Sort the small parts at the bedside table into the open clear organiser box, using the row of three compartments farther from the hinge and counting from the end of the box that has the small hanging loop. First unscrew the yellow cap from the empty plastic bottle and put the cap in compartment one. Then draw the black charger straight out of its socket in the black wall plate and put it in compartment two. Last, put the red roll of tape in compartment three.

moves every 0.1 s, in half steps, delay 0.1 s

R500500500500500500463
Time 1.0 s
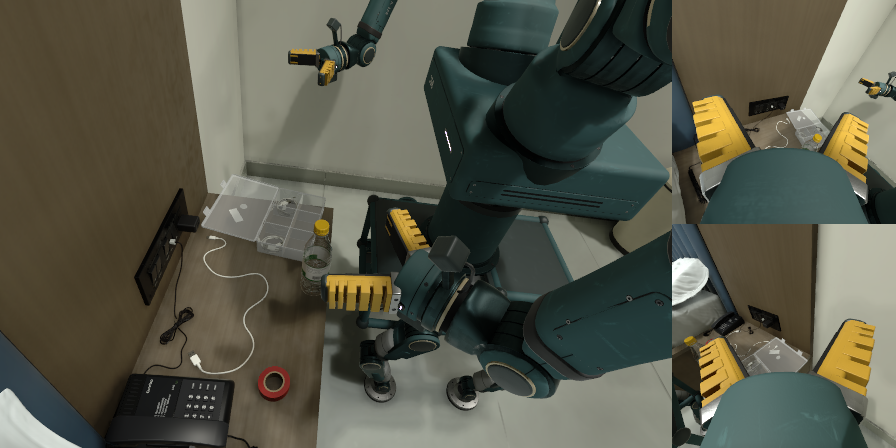C545 R492609493423507436436498577087e561529540 L515584324422507562562491578087e563498281

R500498490502496499500 L499508504500502500500
R503496472503488495500 L499522512500506500500
R507496446507474487500 L496544526498512500500
R509494420512460482500 L495568540498518501500
R510494406516454477500 L494584550496524501500
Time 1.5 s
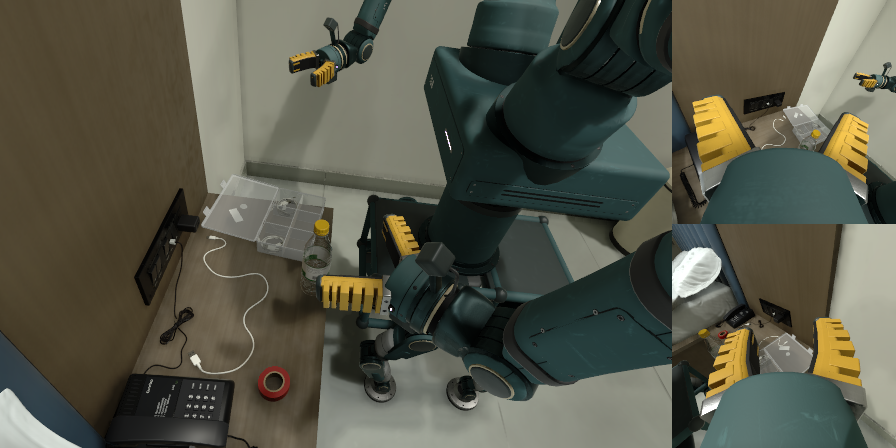C545 R493609484434514427426500567052e557526538 L514591328426507567567492574087e561503279

R511498404519452472500 L494588552496528501500
R512502406522452470500 L493590554496530501500
R512506406522454468500 L493590554494530501500
R514510407526458467500 L496590552494532501500
R516514409530460468500 L496590552494532499500
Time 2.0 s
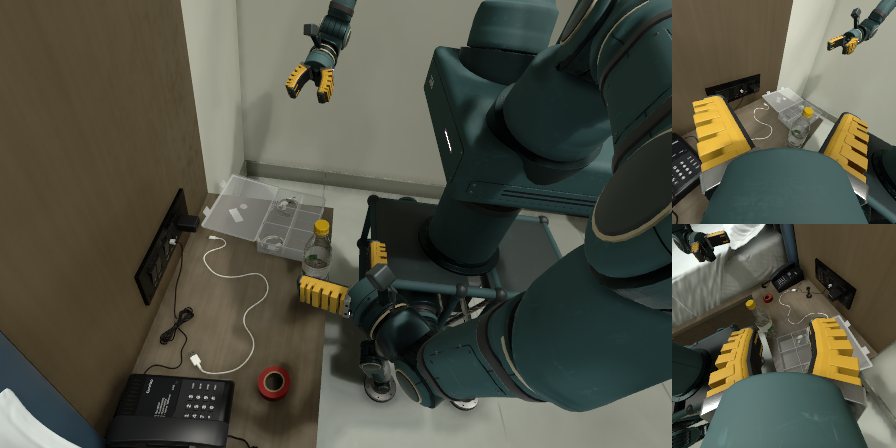C545 R496609458478542412406514531052e534511523 L513616342447509584584496554087e547528280

R516518409534464469500 L494588552496532501500
R517522405538466470500 L493590554496534501500
R518524401543470475500 L494590552494534501500
R518526399549472483500 L493590554494532501500
R520528402549476491500e454472322 L494586550494530501500
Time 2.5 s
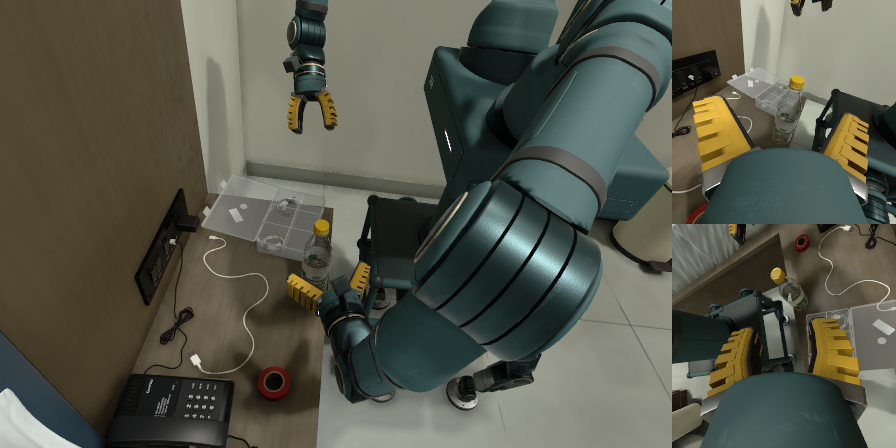C545 R501615432518571432406532509052e511501490 L511641357476512596597499525087e532550291

R518528408548480499500e475478323 L495580548494528501500
R520530410547480509500 L495578548496524501500
R517530414545478519500 L496576544496522501500
R520532410543474525500 L496572542496520501500
R519532412540472530500 L495552530496514499500
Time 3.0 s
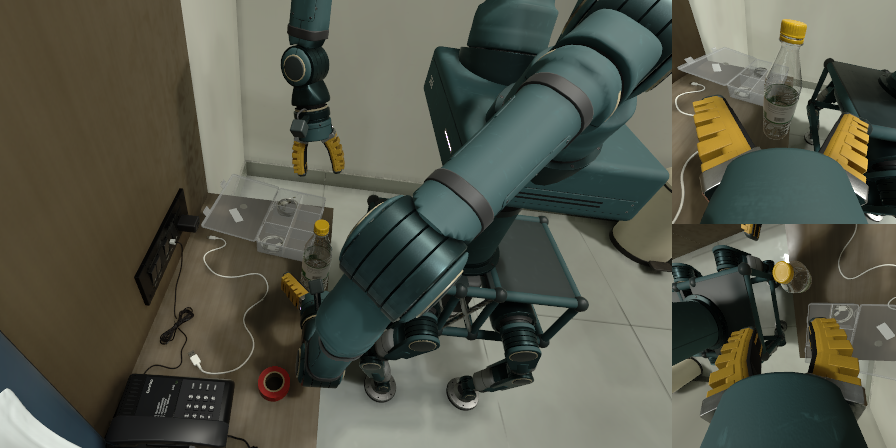C545 R506623408521594474403523503052e506495441 L510663370500516599600500500087e523570309

R519530414535472533500 L497532520498508500500
R514522431524478528500 L500516510
R511514455514484520500 L501508504
R505508479506492510500 L500502502498500500500
R502504490503496505500
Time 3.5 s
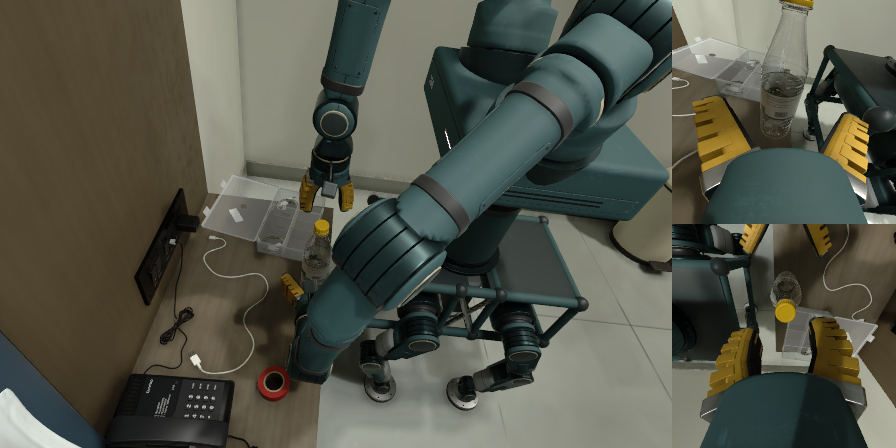C545 R510630391501600499401501486052e524498398 L509669374505517598600500495087e522578317

hold
R500500498
hold
hold
hold
R500504500500512500500 L499506512
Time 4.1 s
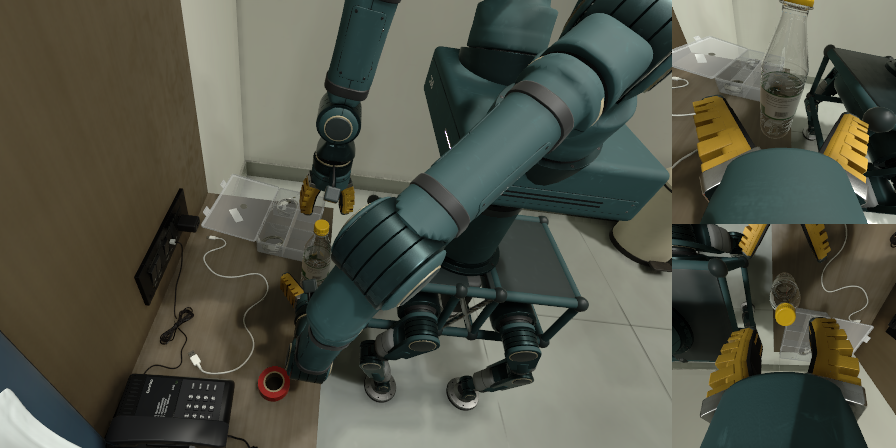C545 R510630390500600500401500485052e526498395 L509669374505517598600500495087e522578317

R500508502500526500500 L498512524
R500514502500544500500 L500518543
R500520502500562500500e492518500 L499520553500500502500
R500522502500574500500e492522498 L501518556
R498524501500578500497e496524493 L500512549
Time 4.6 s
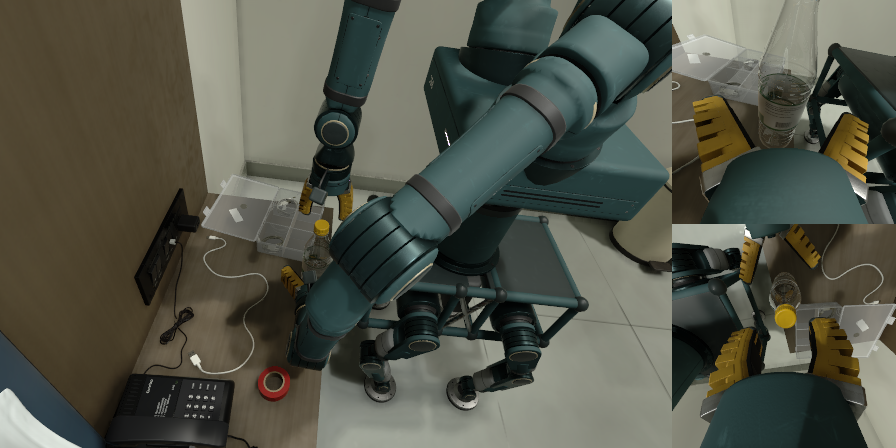C545 R510633390500600500401500517052e526501395 L509673382505517598600500495087e521582322

R498526500500578500500e498526489 L503506540
R500530500500578500500e498530489 L503504530500500500463
R500532500500576500500e496532493 L502502519
R500530502500568500500e498530491
R500522500500552500500e499522494
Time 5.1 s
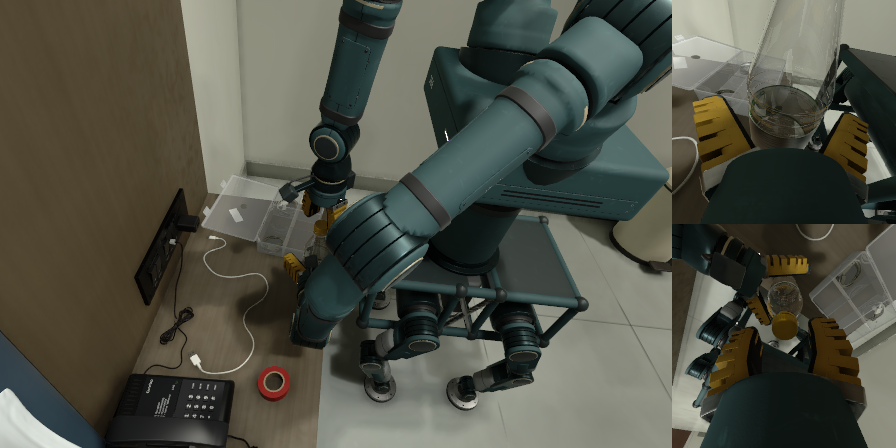C545 R510641390500600500439500579050e525509392 L510675392505517598600500495087e521585327

R500512500500530500500e499512498
R500506500500514500500e500506498
R500504500500506500500e500504498
Re500500500
Re500498500
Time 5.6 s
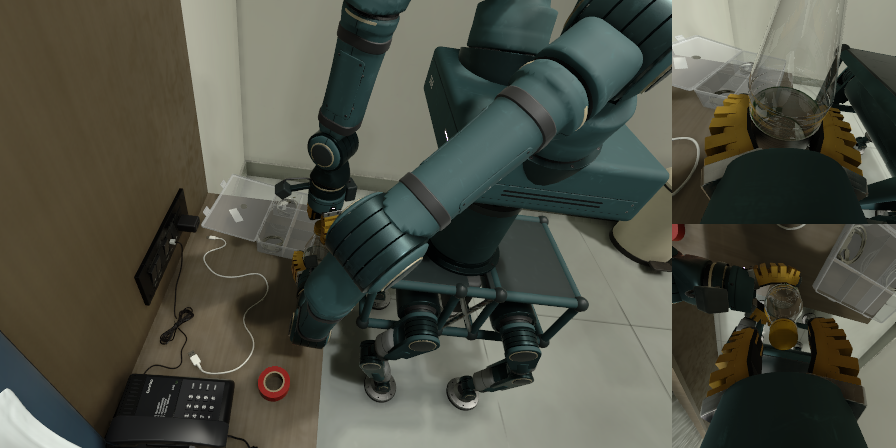C545 R510644390501600500464500593050e525512391 L509675392505517598600500495057e521585326

Re500498500
Re500500500
Re497500503
Re500500500
Re500500500
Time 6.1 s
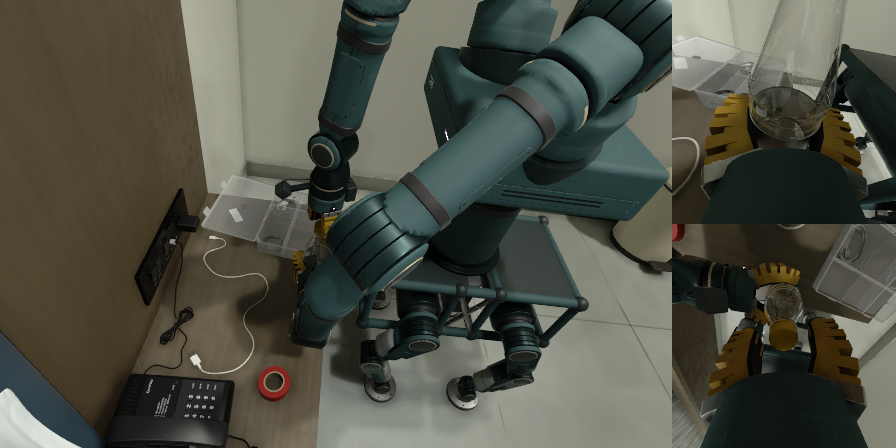C545 R510644390501600500464500593050e525512391 L509675392505517598600500495057e521585326

Re500500500
Re500500500
hold
R502500500
R504500501500500500460
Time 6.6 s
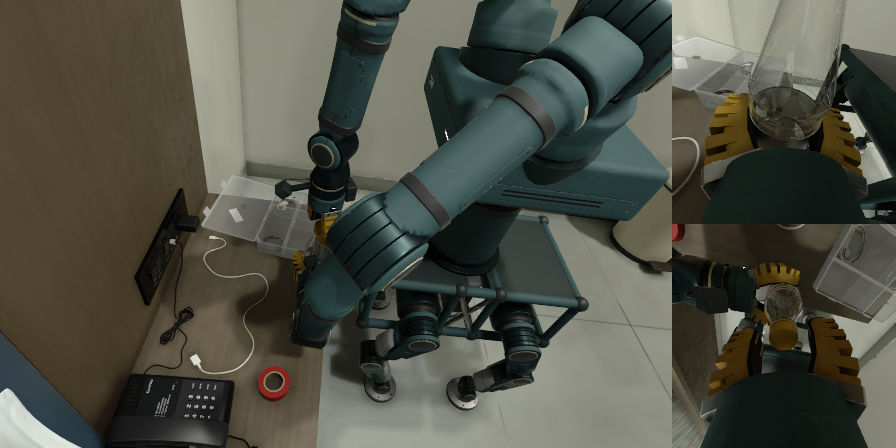C545 R510644390501600500464500593050e525512391 L509675392505517598600500495057e521585327

R502498500500500500460
R500500500500500500460
R500500500500500500460
R500500500500500500471
R502502500
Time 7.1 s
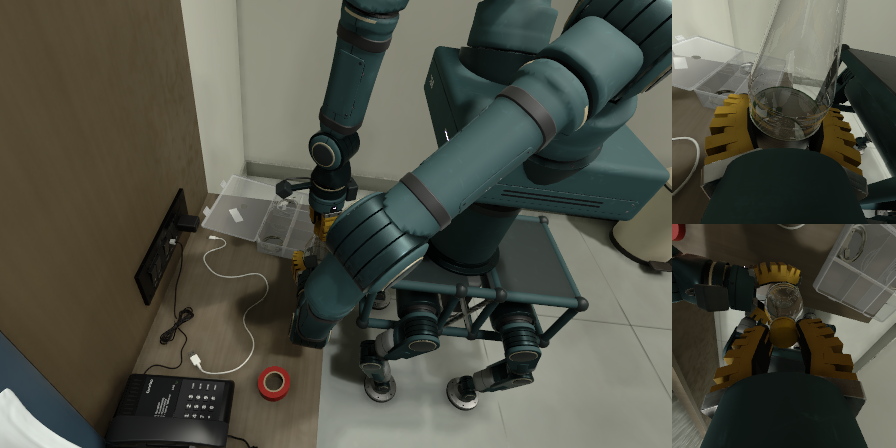C545 R510644390500600500463500593027e524512391 L509675392505517598600500495057e521585327

R502502500500498500500
R502504500500482500500
R502502500500458500500
R502502500500428500500
R500502500500404498500
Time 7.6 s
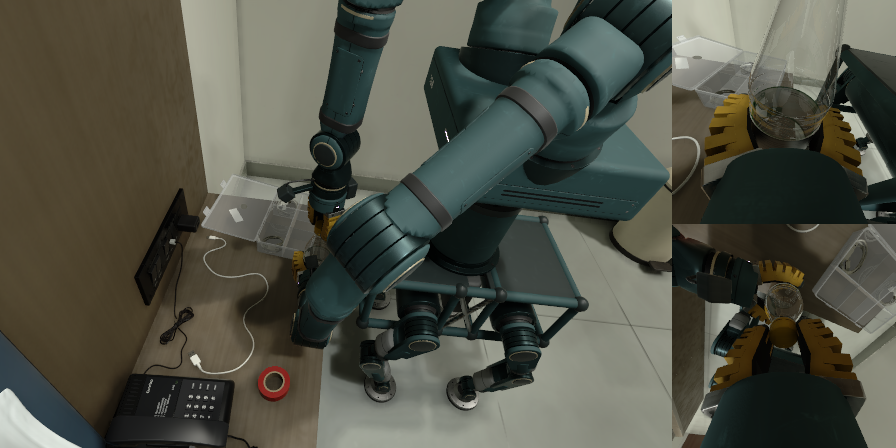C545 R510644390500600500445500584027e523511393 L510675392504517598600501496057e521585326

R500502500500390498500
R502502500500388500500
R502502500498392500500
R502502499499390498500
R502502499500390498500
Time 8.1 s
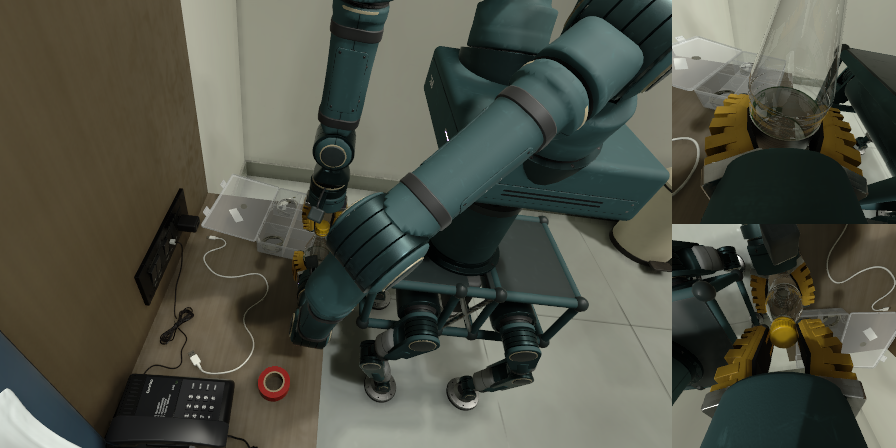C545 R510644391500600500400500500027e520511396 L510675392505517598600501495057e521585326

R504502499500388500500
R504502499500392500500
R504502499500390498500
R504502499500388498500
R504502501500392498500
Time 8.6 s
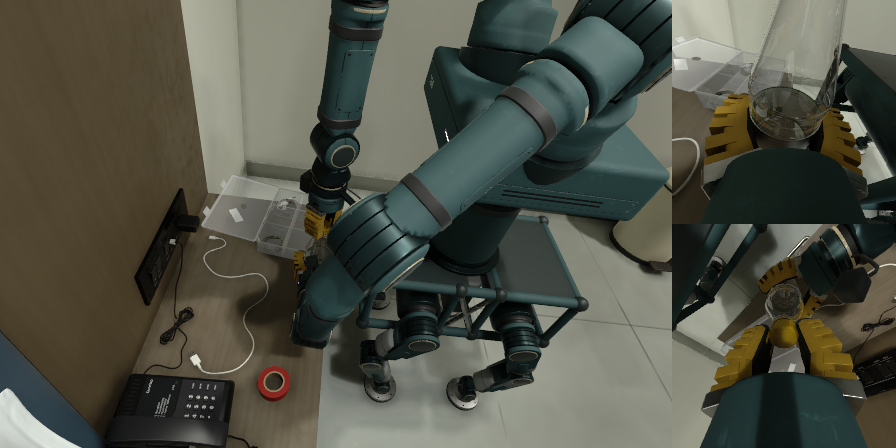C545 R510643390500600500449500414027e520511397 L510674392505517598600502495057e521585326

R504502501500390498500
R504502499500388498500
R504502501500390498500
R504502501499392498500
R504502501499390498500
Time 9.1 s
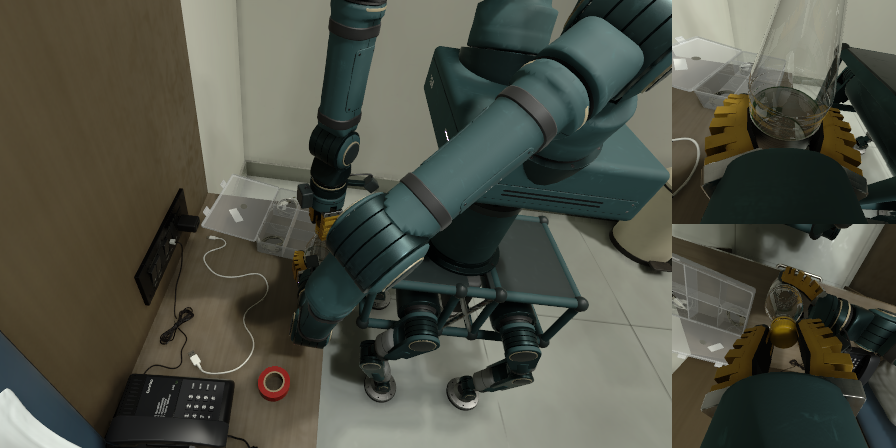C545 R510643390500600500547500412027e519511398 L510674392505517598600501495057e521585326

R504502501500392500500
R504502501500390500500
R503502503500390498500
R503502503500392498500
R504502501500390500500
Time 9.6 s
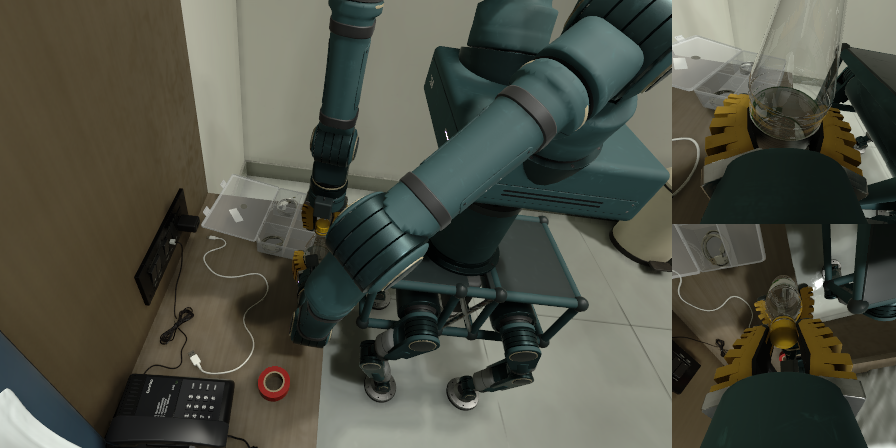C545 R510643390500600500600500493027e518511399 L510674392505518598600501495057e521584326

R504502501500392500500
R502502500500394498500e479504528
R501500502500414498500
R500500502498438500500
R502490500500466500500
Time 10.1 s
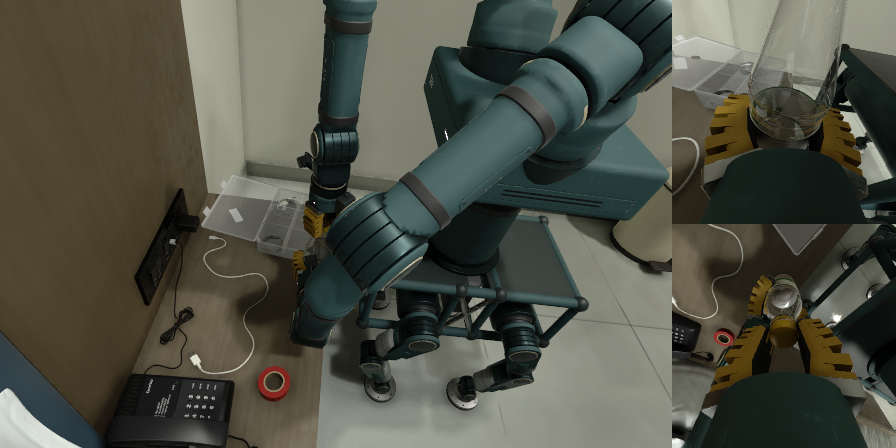C545 R510643390500600500567500574027e515511403 L510675392505517598600501495057e521584326

R502480500
R500484500
R500494500
hold
hold
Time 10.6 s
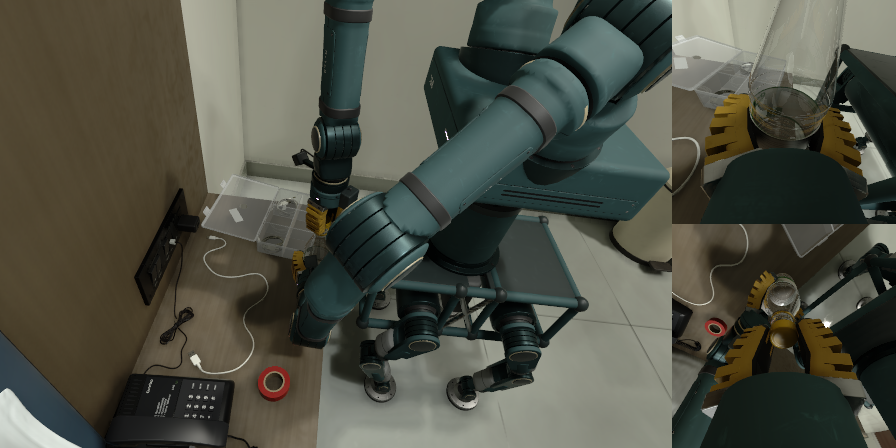C545 R510640390500600500560500580027e515508406 L509674392505517598600500495057e521585327

R500484502500498498500
R500468502505494497500 L500500500500500500526
R499460506516480494500e470484565
R500456510529466489500
R502454525539460485500
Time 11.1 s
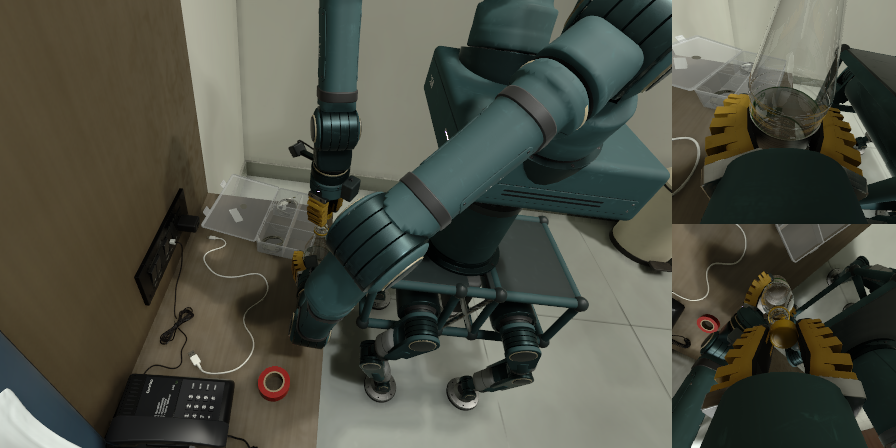C545 R510633391503600509551491586027e510505414 L509674392505517598600500495057e521585327

R505458547545454482500
R504476569546454487500
R503496591547458491500
R501520599534470502500
R495540598518484512500
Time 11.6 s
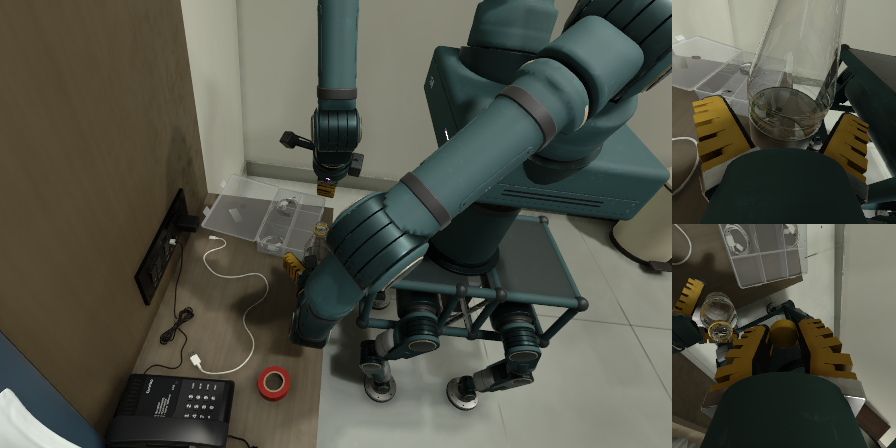C545 R511627409503587549513451586027e509506417 L509675392505517598600500495087e521585327

R491558590499498520500
R488572584484508525500e497540487
R488572567475512525500e493544496
R489566555474512523500e480550524
R490568551472514522500
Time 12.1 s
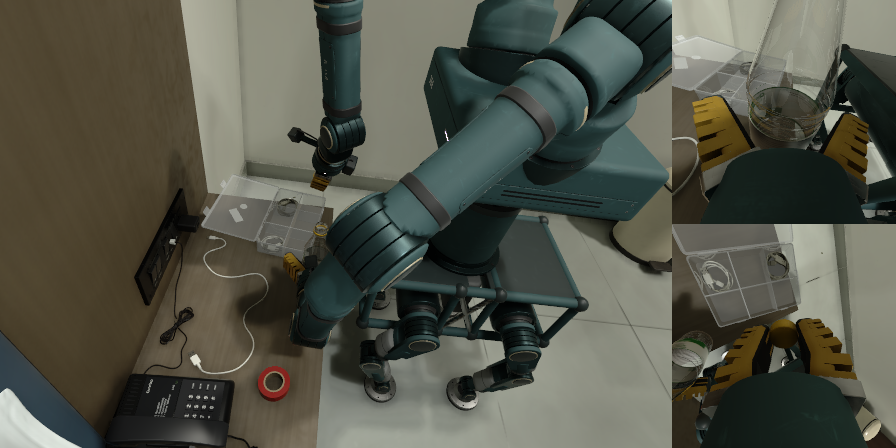C545 R508644431486589543524461589027e509515413 L509675392505517598600500495087e521585326

R489576555470514522500
R488586557468514523500
R492588560468514521500
R494578558473510518500
R497558549483506512500
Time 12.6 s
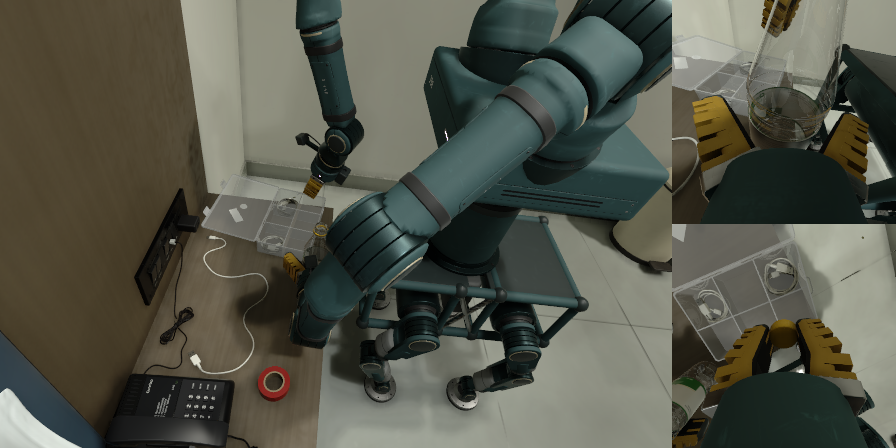C545 R506666447473594520540492591027e499536444 L509674392505517598600500495087e521585326

R499532531490504506500
R498516516497502503500
R500508508500500502500
hold
hold
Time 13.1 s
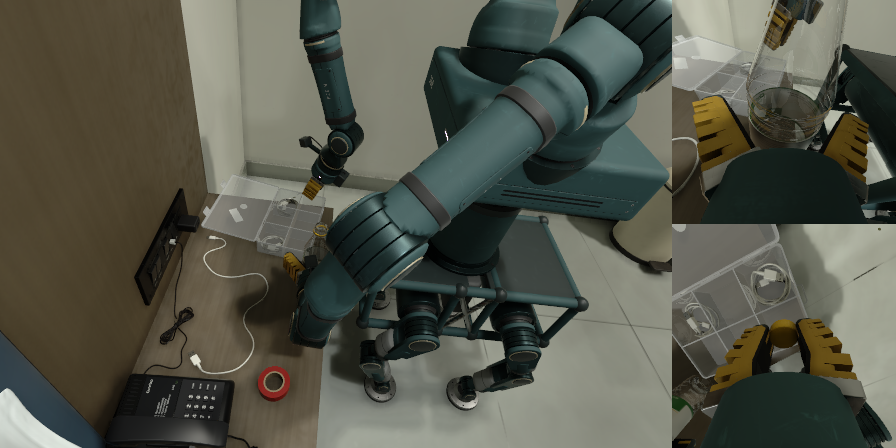C545 R506673453469594515543500590027e500546460 L509674392505517598600500495087e521585326

hold
R500514500
R500528500500502502500
R502534500
R502534499
R502530500
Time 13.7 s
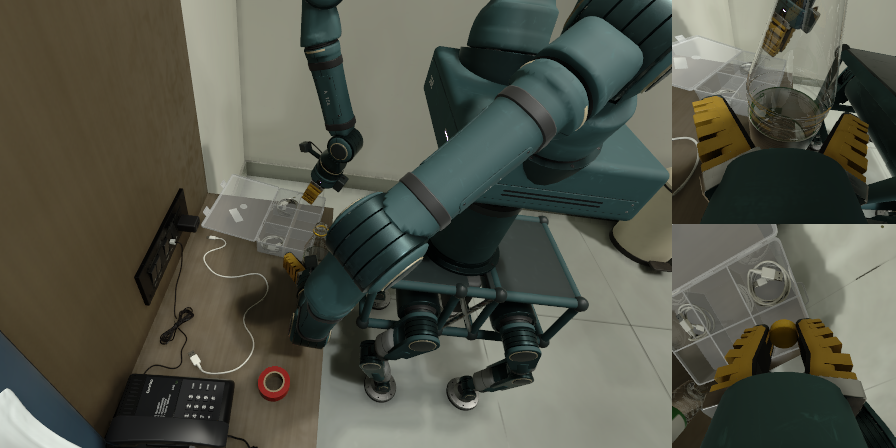C545 R506678453469594515543500590027e501551460 L509675392505517598600500495087e521585326

R500522500500500500520
R500512500
hold
hold
R498500500
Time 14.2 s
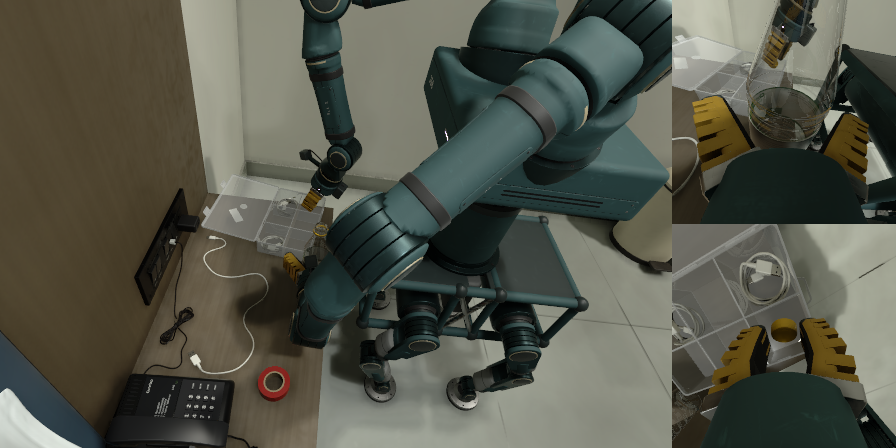C545 R506683453469594515543500590044e502556460 L509674392505517598600500495087e521585326

hold
hold
hold
R500486500 L500498484
R498468500 L498494465
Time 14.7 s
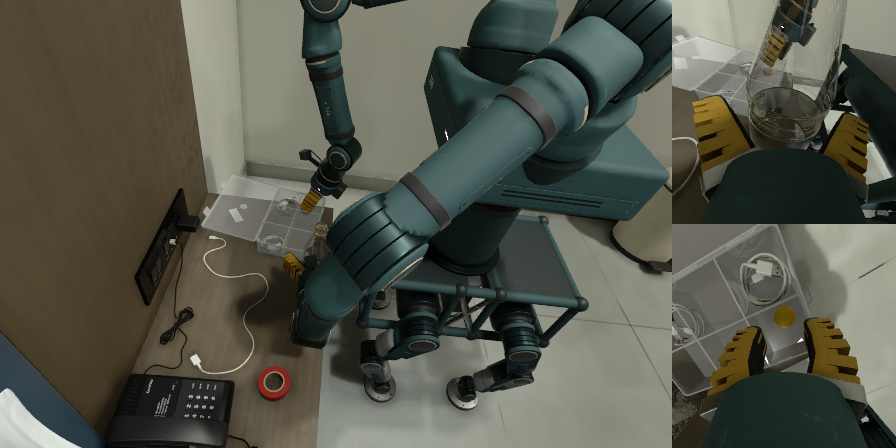C545 R506683453469594515543500590044e502556460 L509674392505517598600500495087e521585326

R488452491505500505500 L498490448
R474444479512500511506 L498488440498498500500
R454450462516498518500e491462426 L495488437496484493500
R435458447519498525500 L492490438491468486500
R427466437518494529500 L492492438486454480500
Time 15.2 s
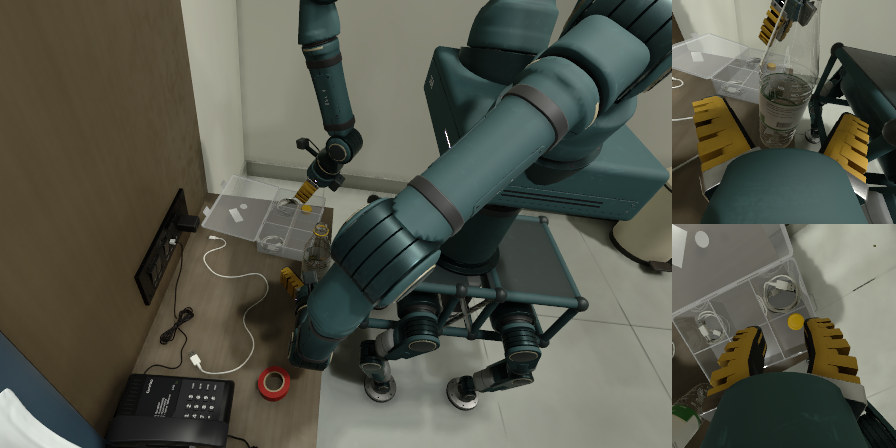C545 R500671448461590521543497590044e499546452 L509672378501519598600498500087e522580318

R423472436515492530500 L490494440480446479500
R421476436511488529500 L487496441477444478500
R421480434510484527500 L485500441474446479500
R423484434507480524500 L487504443474450481500
R423488434503478523500 L489506442472450481500e565478444
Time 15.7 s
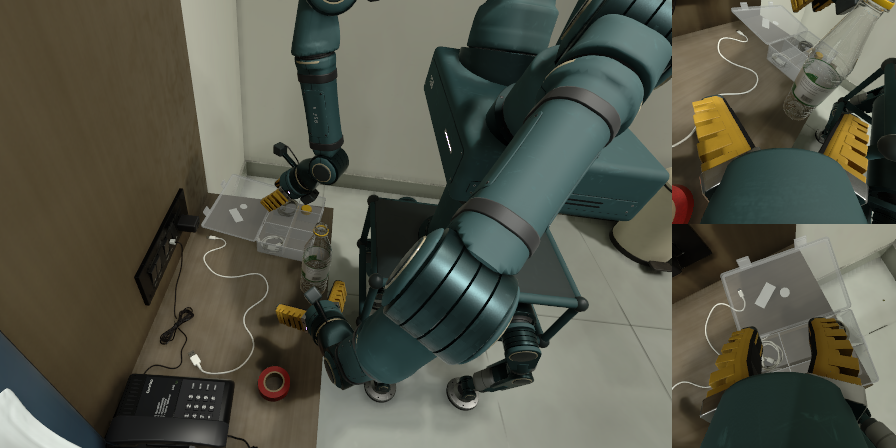C545 R481664433439575527537496593051e501545432 L506671364465537586589485542087e534571299

R433492445500478518500 L492506449474458481500e562486455
R447496456499480512500 L491508459478468482500e564498464
R450498459500482508500 L491508461479472485500e567508471
R454500462500484508500 L493508461481474485500e522492485
R455500464499486506500 L493510461479476483500e455466506
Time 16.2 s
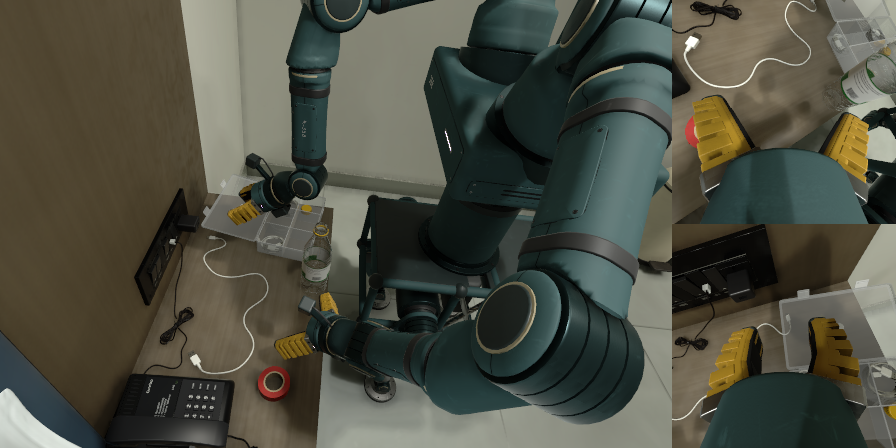C545 R462661416423562515518499598051e504548425 L503673349445564553561487578087e551568287

R457502467499486506500 L491514459478478480500e411454526
R460502470499488506500 L488516448477476478500e393448542
R469502476500490502500 L483522432472472471500e390450556
R477500484500494502500 L480522431472472471500
R487498493500496502500 L482514446480480479500
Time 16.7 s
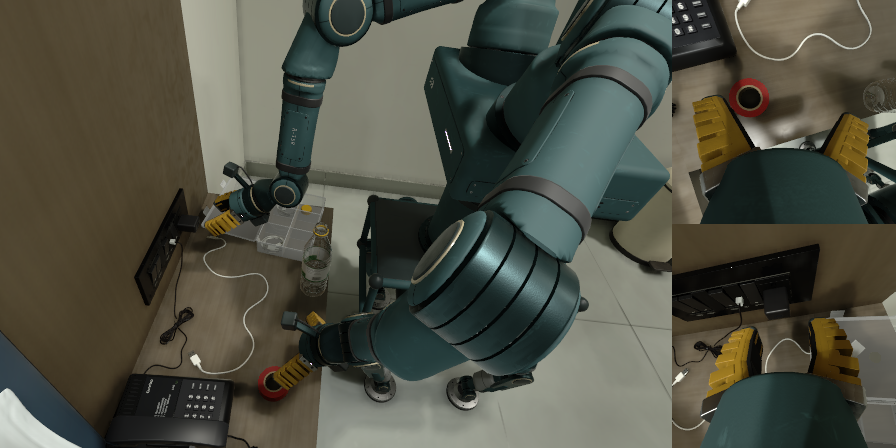C545 R450662408419558505506500600051e506552423 L500677336451583526539495592087e531557294

R497500497 L488510466489488487500e457482535
L494506484496494493500e469490527
L496502493
L499500498498500500500
hold
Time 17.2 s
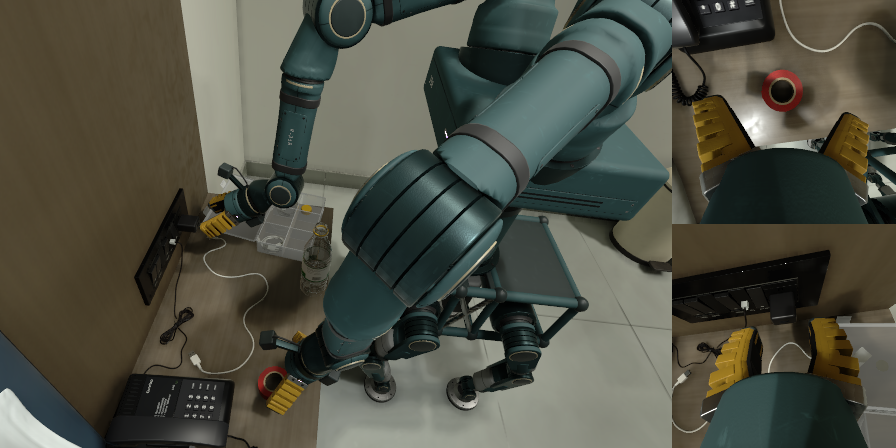C545 R449662407418557503504500600051e506553422 L498679327459590513529500596087e521553302

hold
hold
R492506500
R481512502
R473518502
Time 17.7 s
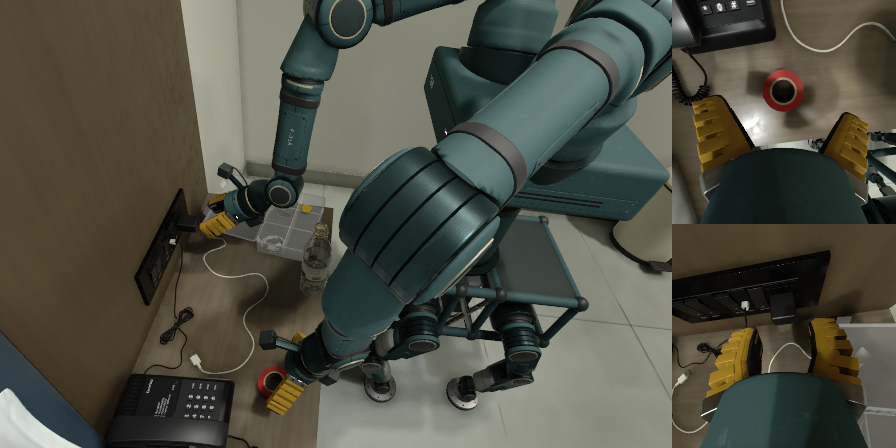C545 R448662407418557503504500600051e506553423 L498679327459591512529500596087e520553302

R469520501500502500500
R471522501
R473520502
R479516503
R483510502
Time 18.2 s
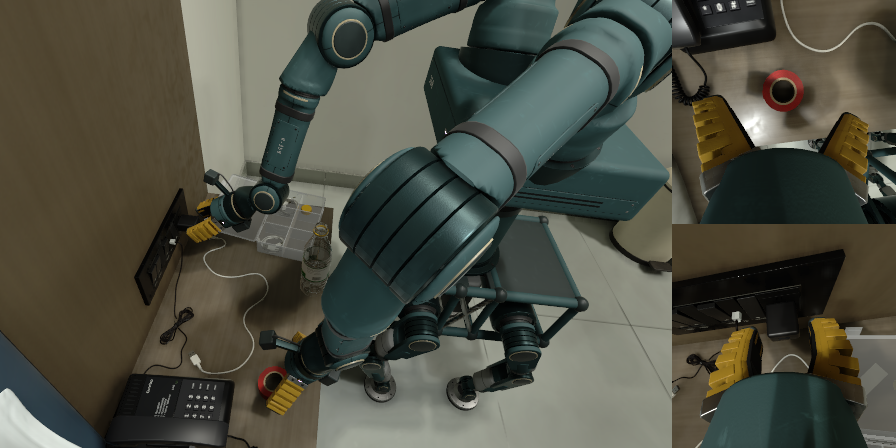C545 R440667407418557504506500600051e509562424 L498679327459591512529500596087e520553302

R490506500
hold
hold
R500500500500500500460
R500500500500500500460
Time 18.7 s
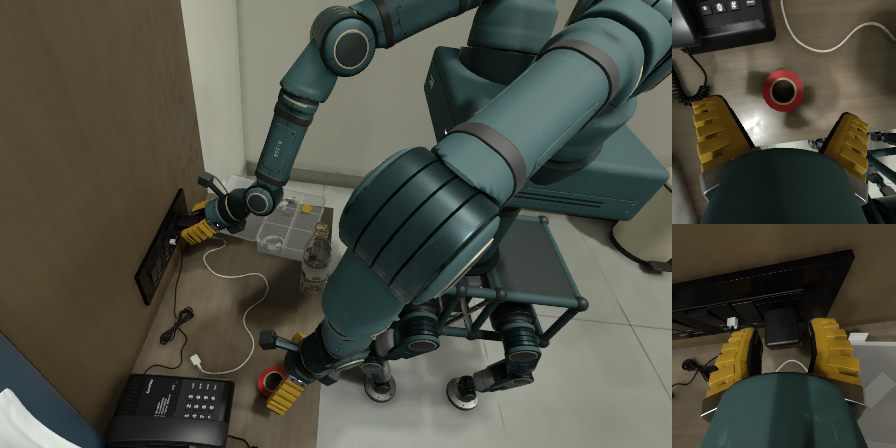C545 R438669407418557504505500600051e510565424 L498679327459591512529500596087e520553302

R500500500500500500460
hold
hold
hold
hold
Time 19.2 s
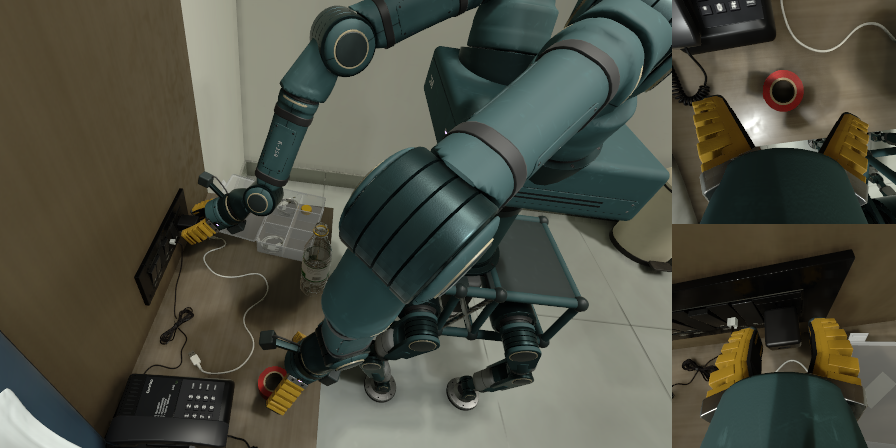C545 R438669407418557504505500600051e510565424 L498679327459591512529500596087e520553302

hold
R500500500500500500460
hold
hold
hold
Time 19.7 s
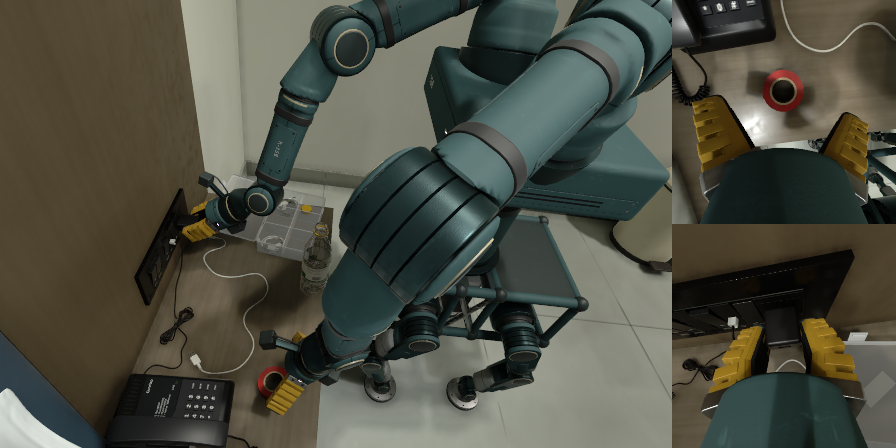C545 R438669407418557504505500600034e510565424 L498679327459591512529500596087e520553302

hold
hold
R504500501
R508502500
R514502501
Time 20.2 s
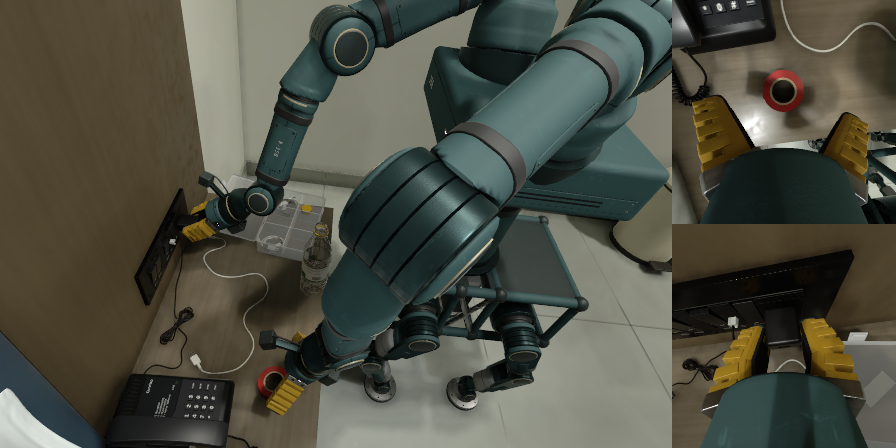C545 R438669407418557504505500600034e509565424 L497679327459591512529500596087e520553302

R520502501
R525502500
R531502499
R535502498
R530500497
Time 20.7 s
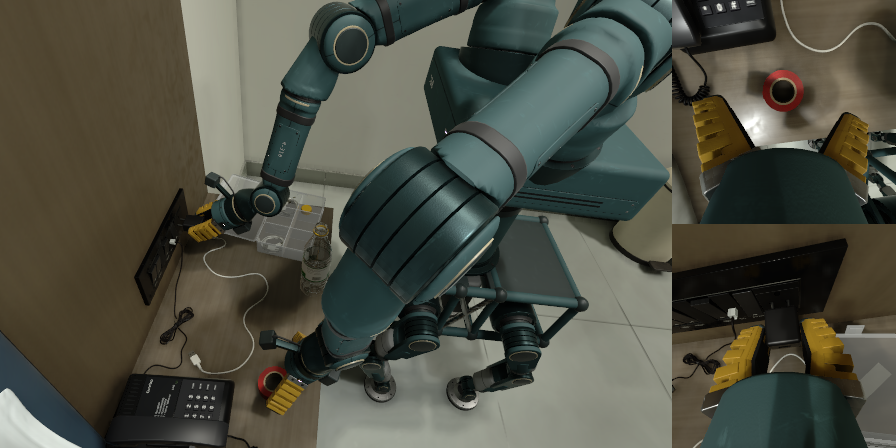C545 R442669407418557504505500600033e509563424 L498679327459590512529500596087e520553302

R521498497
R521500499
R514502501
hold
R500500500
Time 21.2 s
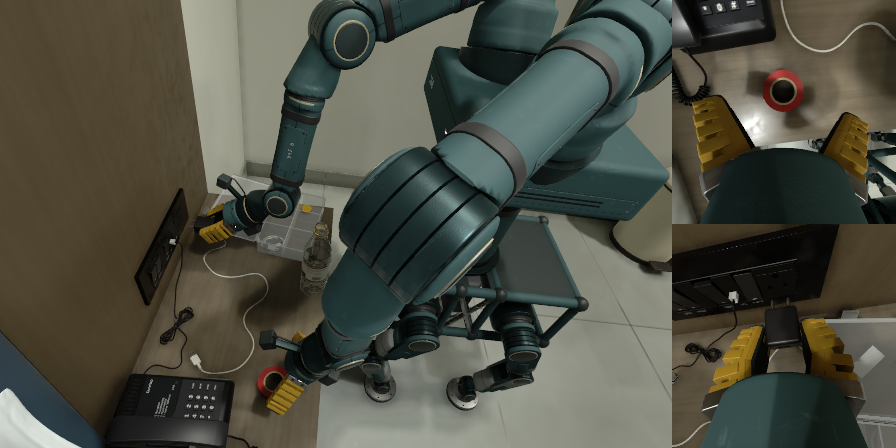C545 R447669407418557504505500600034e509561422 L498679327459591512529500596087e520553302

hold
R502500500
R513498507501500494500
R529494517500502490500
R553490529499506479500e476452521
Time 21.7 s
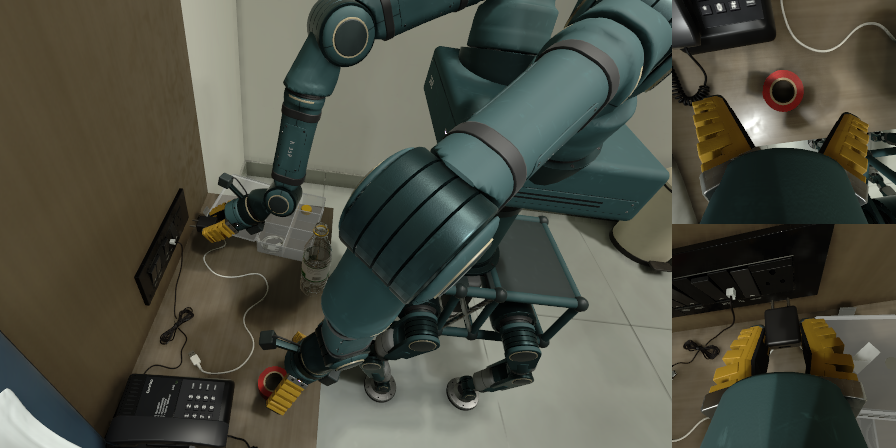C545 R449669408420560505506500600034e508560423 L497679327459591512529500596087e520553302

R574490543497508468500e472438530
R585490549497508460500
R591492549496508456500
R593496549495508453500
R595498550495508453500
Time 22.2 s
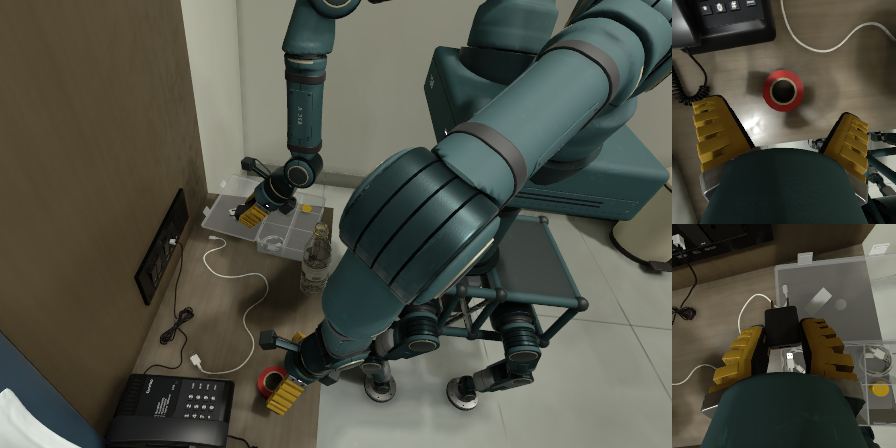C545 R471666420444582507512500599034e502544430 L498679327459590512529500596087e520553302

R594502547496508458500
R594506545495506460500
R591510542494504464500
R589512540493504468500
R567510529495502476500
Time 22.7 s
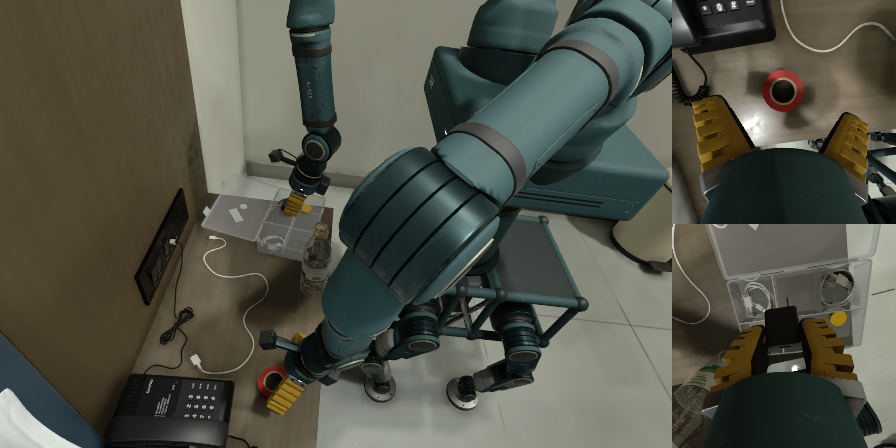C545 R496667432477597505517499599034e499537442 L498679327459591512529500596087e520553302

R537506515497502487500e498504534
R519502509e499508529
R507502506499500498500
hold
R500500500
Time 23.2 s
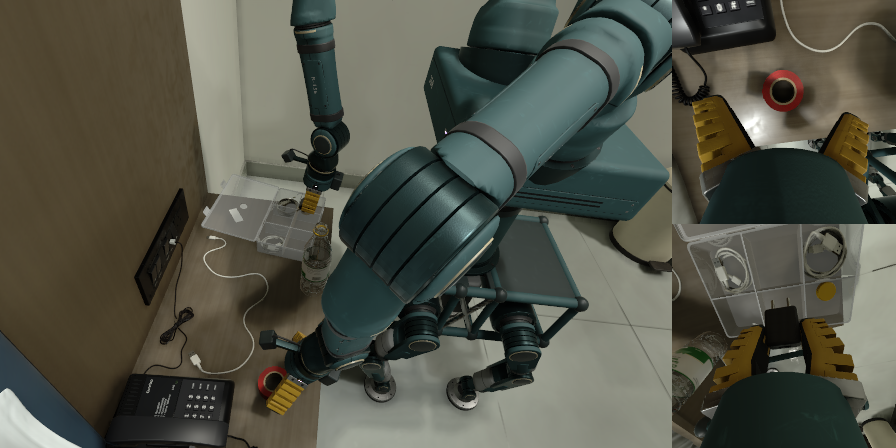C545 R504669436486599503518500598034e498538450 L498679327459591512529500596087e520553302

hold
hold
hold
R498512500
R500526498
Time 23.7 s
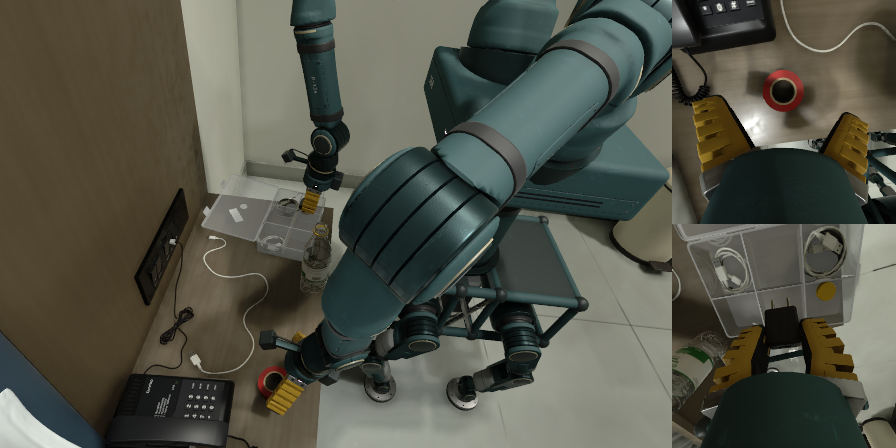C545 R504669435486599503518500598034e498538451 L498679327459591512529500596087e520553302

R500542498
R500550498
R500546500500502500500
R500534500
R500526500
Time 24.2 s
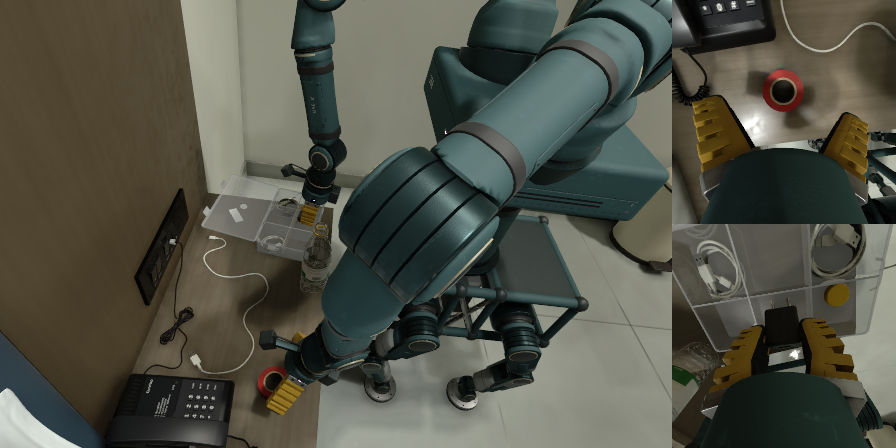C545 R504680435486599503519500598034e500549450 L498679327459591512529500596087e520553302

R500520500500500500517
hold
R500502500
hold
hold
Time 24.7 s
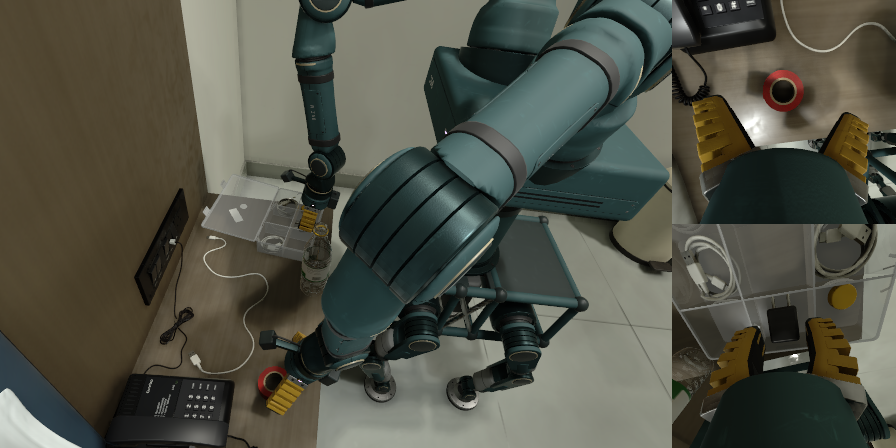C545 R504684435487599503519500598048e501553449 L498679327459591512529500596087e520553302

hold
hold
hold
R500484500 L496510501
R500468502 L489520502
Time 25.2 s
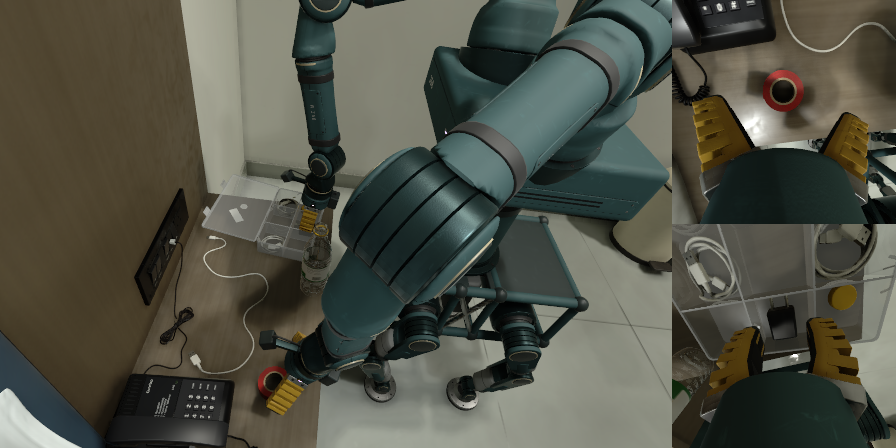C545 R504683435487599503519500598048e501553449 L497679327459591512529500596087e520553302

R500448508501500504500 L483532504500500498500
R502434519502500509500 L480538505
R504430542502502511500e493442554 L480538506
R506434567501504513539e499446580 L485534504
R508442584501504515500e510460611 L489528503
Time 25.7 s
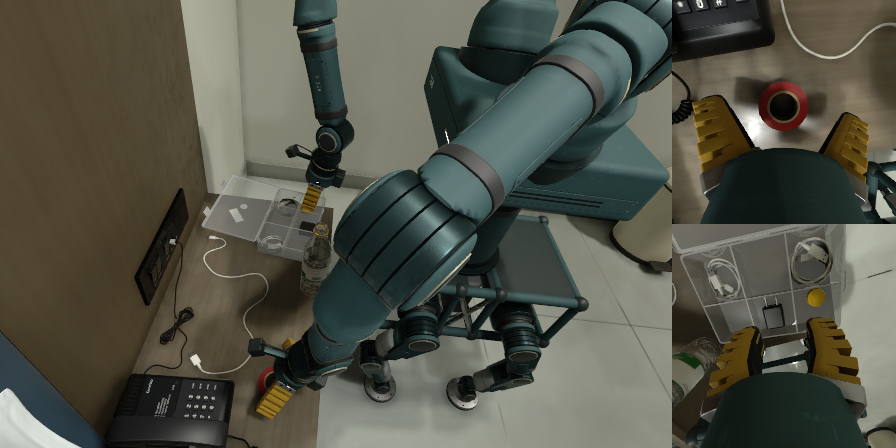C545 R504669440481598504519500598048e499540457 L493688328460591513529500596087e520561306

R509450593503504515500e523468635 L491522502500500500463
R508454595502502511500e537470638 L494510501
R506456596502502509500e555472649
R509460593503502505500e570476644 L500500500
R510462587e575476623
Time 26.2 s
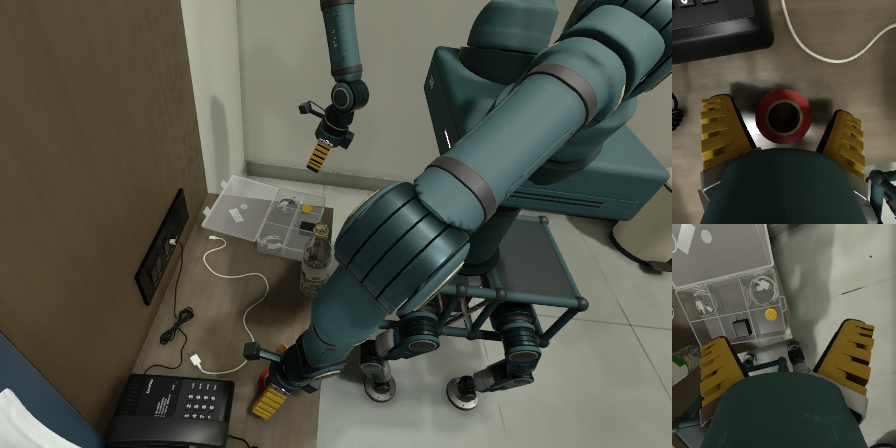C545 R506654467470595506523501597087e507531492 L491692329460591513529500596072e521565308

R509470566502502500500e561480587
R504482542e539484551
R504494519
L500500500500500500495
L500500500
